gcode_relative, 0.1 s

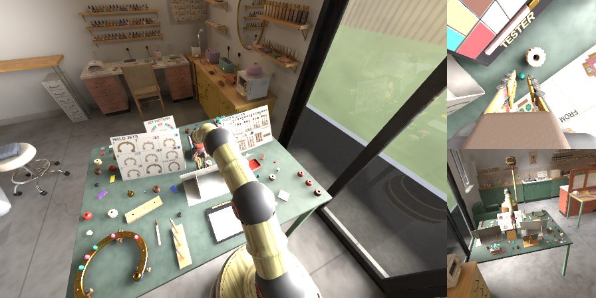R 773 2 35, 0 0 -100, -65 -76 0, 27. Base. Camera 56 158 950, 63 -29 -72, -41 -91 0

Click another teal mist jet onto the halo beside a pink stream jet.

G91 G1 X-0.3 Y0.0 Z-3.5
